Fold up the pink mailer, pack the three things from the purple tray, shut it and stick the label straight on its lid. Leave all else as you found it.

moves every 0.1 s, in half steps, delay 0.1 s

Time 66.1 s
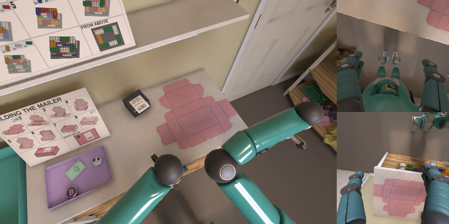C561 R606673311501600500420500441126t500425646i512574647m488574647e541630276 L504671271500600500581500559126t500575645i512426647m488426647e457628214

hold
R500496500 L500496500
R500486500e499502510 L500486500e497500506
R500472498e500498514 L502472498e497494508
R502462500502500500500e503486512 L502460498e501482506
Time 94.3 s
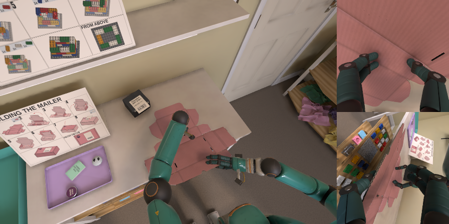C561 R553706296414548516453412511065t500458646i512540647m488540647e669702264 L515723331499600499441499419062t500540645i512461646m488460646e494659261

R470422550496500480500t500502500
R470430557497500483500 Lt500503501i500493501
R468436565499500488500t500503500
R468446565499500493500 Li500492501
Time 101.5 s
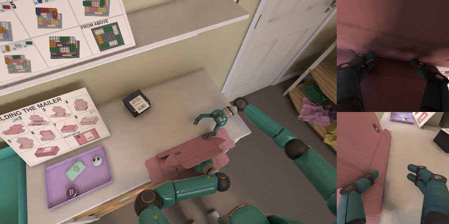C561 R547715344420552469457486589064t500459646i512540647m488540647e638681303 L533722313460560570416507446079t500549646i512452646m488452647e486668252

R503526570486526507500t500505500i500495500m500495500 L497506501486502502500t500495500i500503500m500504500
R534532551484534506500t500504500 L495486502475504497500i500504500
R560530536483538503500t500510498i500492499m500492499 L492478503463506490500i500504500m500505500
R571518528486536502500t500516496i500488498m500488498 L489480504455510484500t500497500i500505500m500505500
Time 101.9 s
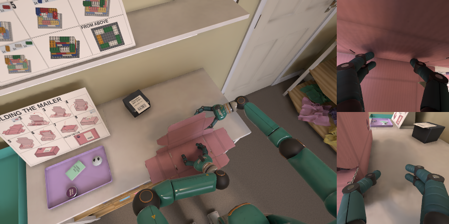C561 R551721359411543485482497598052t500466646i512534647m488534647e638683302 L532721313464569563415504447074t500546646i512454647m488455647e483664252

R552512517491526500500t500498500i500500501m500500501 L485492504448510479500i500505500
R521508507i500504501m500504501 L483500503447510476500
R503504503498502499500 L485500504448510474500t500495500i500504500m500504500
L485502504450510475500t500484498i500511499m500512499
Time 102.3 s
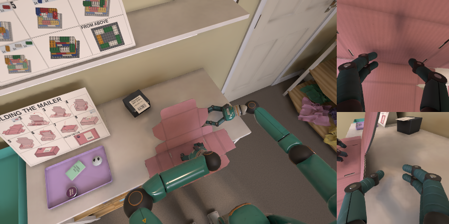C561 R560722363409542496496502600047t500468645i512531647m488531647e644685299 L529720313481592534411498454067t500544646i512459647m488459647e478658252

L485506504454508477500t500496500i500503500m500503500
L484510501459508479500t500503500i500498500m500497500
L487522499471506487500
L495536498487502494500
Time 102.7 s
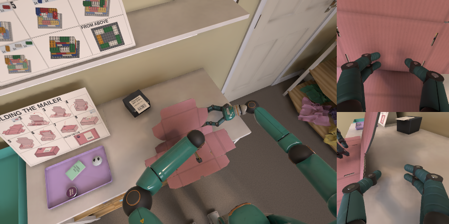C561 R560722363410543496496502600050t500466645i512533647m488533647e644685299 L526721313498600502409499460059t500539646i512462647m488463647e480657254

R501502498 L499534497
L499524497
hold
Li500497501m500497501
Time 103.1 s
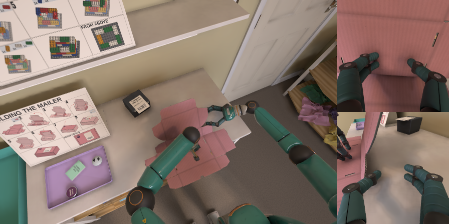C561 R560722362410543496496502600050t500466645i512533647m488533647e644685299 L526724313499600500408500460062t500541645i512462646m488462646e481658254

hold
hold
R499500484 Li500496501m500496501
R498498466e537514482
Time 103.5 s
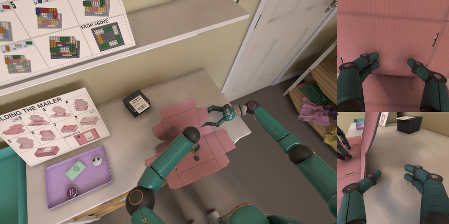C561 R560722362410543496496502600050t500466645i512533647m488533647e644685299 L526724313500600500408500460062t500541645i512462646m488462646e481658254

R505498460 Li500495501m500495501
R511496466 Lt500500501
R514496469
R514498469 Li500494501m500494501
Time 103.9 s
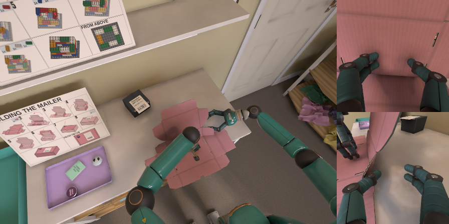C561 R562722353410543496496502600050t500466645i512533647m488533647e654689293 L526724313500600500408500460062t500541645i512461646m488461646e481658254

R507498466
R500498462
R493498464
R487500466 Li500494502
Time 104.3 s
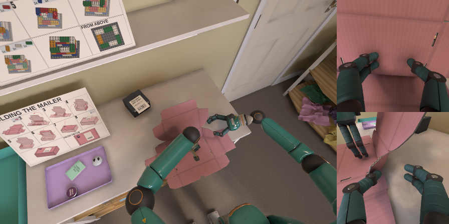C561 R563721346410543496496502600049t500466645i512533647m488533647e659690289 L526723313499600500408499460062t500540645i512461646m488461646e481658254

R481500474 Lm500494502
R476500485 Lt500501501i500493502
R478500499t500498501 Lm500493501
R480502511 Li500493501
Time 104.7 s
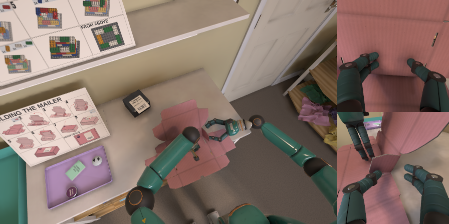C561 R559721340410543496496502600050t500466645i512533647m488533647e659692287 L525723313500600500408500460062t500540646i512461647m488461647e480658254

R475502506 Lt500502501
R466502498t500504500i500496500m500496500 Lt500502500
R464502492t500506500i500495500m500495500
R464500492t500506500i500495500m500495500 Lt500502500i500492500
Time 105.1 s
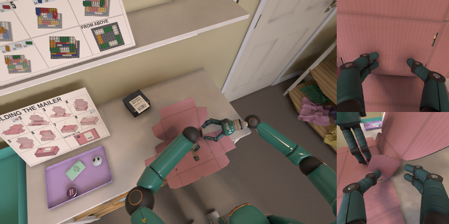C561 R553721340410543495496502600047t500467646i512531647m488531647e655693289 L526723313500600500408500460063t500540646i512461647m488460647e480658254

R473500492t500506500i500499500m500495500 Lt500503500
R484502492t500506500m500495500
R490502493t500506500m500495500 Li500493501
R491502491t500506500m500495500
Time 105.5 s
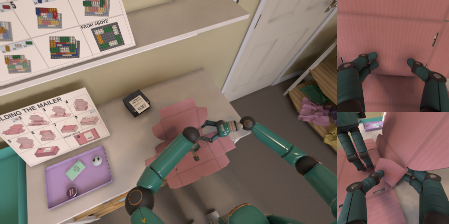C561 R548721338410543495496502600037t500474646i512530647m488525647e653693289 L526723313500600500408500460065t500541645i512458646m488460647e480658254

R489502491t500506500m500495500 Li500495501
R489504491t500501500m500495500
R488504492m500495500
R490502493m500494500 Li500496501
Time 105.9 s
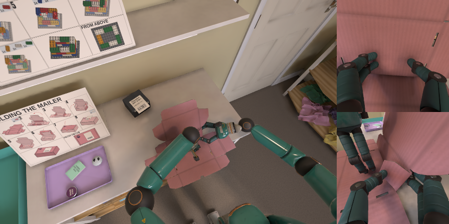C561 R546721336410542496496502600029t500479646i512530647m488521647e653694289 L526723313500600500408500460065t500541645i512458647m488460647e480658254

R494502495t500507498i500496499m500497499 Lt500502501
R496502498t500513496i500492498m500494497
Rt500517493i500488497m500489495 Li500497501
Rt500512495m500487495
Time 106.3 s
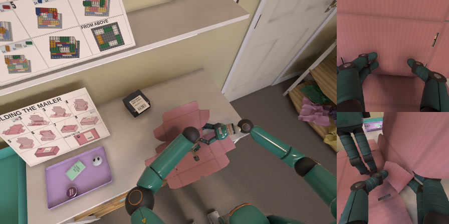C561 R545721335410542496496502600023t500483645i512528646m488519647e652694288 L526723313500600500408500460065t500541645i512458647m488460647e480658254

Ri500491498m500486495 Lt500503501
Rt500502500i500496499m500491497 Li500498501m500494500
R504502502t500499501i500502501m500499500
R507502503t500498501i500504501m500502501
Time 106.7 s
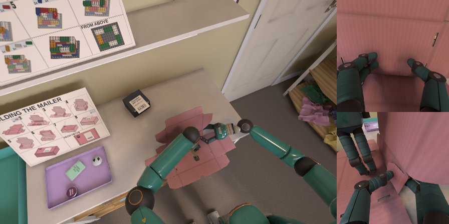C561 R545721335410542496496502600005t500493641i512518644m488514645e652694288 L526723313500600500408500460065t500541646i512459647m488459647e481658254

R509502504 Li500498501
R515502507i500501500 Lm500499501
R534500511 Lm500501501
R557498515502500501500t500497500i500503500m500503499 Lm500502500
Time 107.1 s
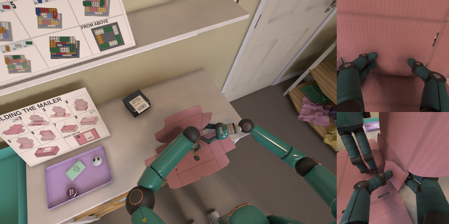C561 R547721336410542496496502600011t500491642i512522645m488517646e655694288 L526723313500600500408500460067t500542646i512459647m488455647e481658254

R567496511510500502500t500480502i500514501m500513499e551490484 Lt500501500m500503500
R569494503521498503500t500469503i500526501m500523500 Li500498500m500504500
R562490495537496506500i500519501m500520501 Lm500504500
R553488485549494507500t500485501i500508500 Lm500505500
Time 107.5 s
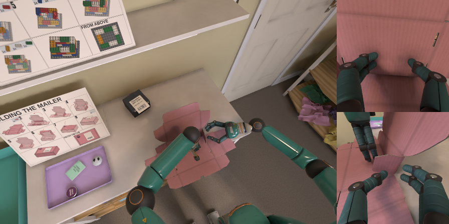C561 R561720337409542499496494600039t500475644i512534646m488528646e664692284 L526723313500600500408500460067t500542646i512460647m488456647e481658254

R545484474555494505500i500498500m500504500 Li500498501
R538480465556492503500 Lt500499501m500506500
R529476456555490499500 Lm500507500
R520476447555490495500 Lm500507500
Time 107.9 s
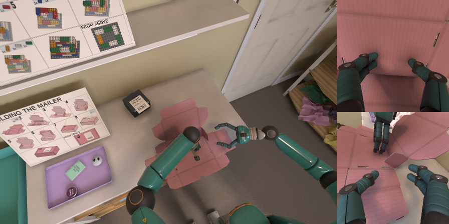C561 R571716331407537509491455589063t500460645i512541646m488540647e675694272 L526723313500600500408500460067t500543645i512460646m488456646e481658254

R515478439553488494500 Lm500506500
R510484430553486494500 Lt500499500
R499494416554486492500
R490502403552486491500 Lt500498500
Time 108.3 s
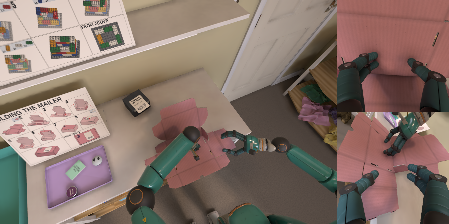C561 R575711318408536516480423561063t500460645i512540646m488540647e684692261 L526723313499600500408499460065t500542646i512460646m488461646e481658254

R487506395552484491500
R483510398551484490500
R469520413541488492500
R452532432528492495500 Li500499501
